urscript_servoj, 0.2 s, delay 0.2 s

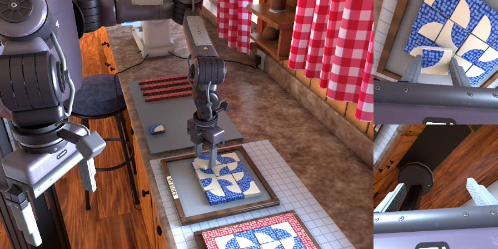R joints -22 140 24 102 -71 43 130, 469 -336 360, 0 0 -100, 0 -100 0, 110. L joints 88 46 -108 101 -70 -6 30, 458 212 72, 0 0 -100, 92 -40 0, 49. Torso joints 908. Base. Camera 826 -625 762, -39 76 -53, 90 44 -2
servoj([-0.3794, 2.4420, 0.4252, 1.7790, -1.2428, 0.7422, 2.2688]) # right
rq_move(0) # right
servoj([1.5319, 0.8014, -1.8923, 1.7590, -1.2303, -0.0980, 0.5317]) # left
rq_move(142) # left
set_torso([0.908])
set_base([0.000, 0.000, 0.0000])

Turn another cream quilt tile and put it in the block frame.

servoj([-0.3803, 2.4391, 0.4249, 1.7818, -1.2408, 0.7390, 2.2709]) # right
servoj([1.5069, 0.5143, -1.8852, 1.5878, -1.2284, -0.0663, 0.3519]) # left
rq_move(156) # left
set_torso([0.909])
set_base([0.000, 0.000, -0.0003])
